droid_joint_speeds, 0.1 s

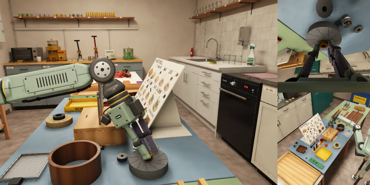R joints 72 96 -83 66 -104 73 -146, 824 -471 56, 41 -31 -86, 61 79 1, 26. Torso joints 594. Base. Camera 683 -918 337, 25 94 -25, 97 -26 -1

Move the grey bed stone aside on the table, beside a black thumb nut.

[0.01, -0.02, -0.01, 0.01, -0.01, -0.02, 0.01, 1.00, 0.000, 0.000, 0.000, 0.00]
